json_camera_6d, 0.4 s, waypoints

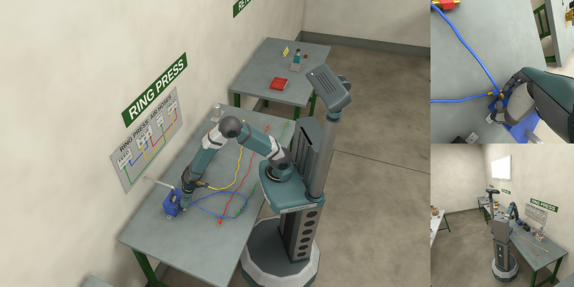R -157 318 1740, -9 21 97, -32 92 -23, 14, tips 18 26 106, 17 67 108, 7 44 73. Base. Camera 1473, -7 -72 -70
{"arm": {"position": [-0.157, 0.318, 1.740], "rotation": [0.942, 0.336, 0.016, -0.324, 0.918, -0.227], "gripper": 0.014, "thumb": [0.018, 0.026, 0.106], "index": [0.017, 0.067, 0.108], "middle": [0.007, 0.044, 0.073]}, "base": [0.000, 0.000, 0.000]}

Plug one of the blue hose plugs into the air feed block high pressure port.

{"arm": {"position": [-0.152, 0.319, 1.737], "rotation": [0.931, 0.364, 0.007, -0.353, 0.906, -0.235], "gripper": 0.012, "thumb": [0.017, 0.029, 0.106], "index": [0.017, 0.065, 0.108], "middle": [0.007, 0.043, 0.074]}, "base": [0.000, 0.000, 0.000]}
